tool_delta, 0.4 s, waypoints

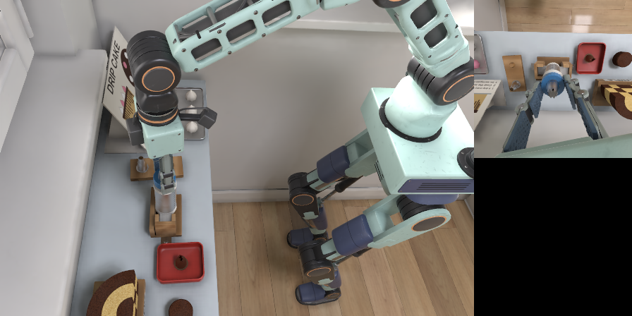R -76 638 418, 0 100 0, 36 0 -93, 43. Camera 816, 9 80 59, 99 -11 0

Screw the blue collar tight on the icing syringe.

R500500500501500597490
